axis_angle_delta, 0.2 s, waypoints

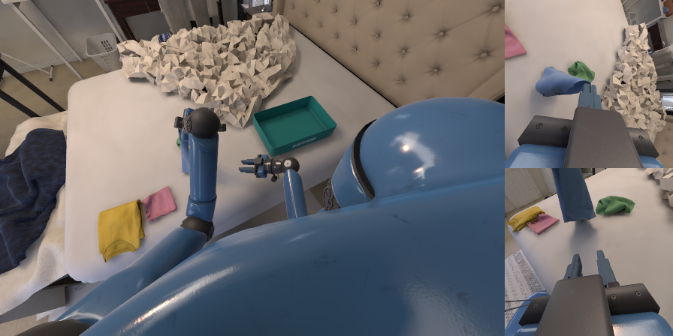R 451 -165 116, 61 68 -41, 75 -66 0, 31. L 566 0 350, 72 25 -65, 66 -55 52, 1. Base. Camera 88 -29 809, 42 -22 -88, -45 -89 0

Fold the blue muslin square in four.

right position: -0.3 -0.3 0.1; rotation: -0.90 0.26 0.34 1.4
left position: -1.5 -2.3 0.4; rotation: -0.95 -0.32 -0.02 1.5; gripper: 0.0
base: 0.0 0.0 0.0
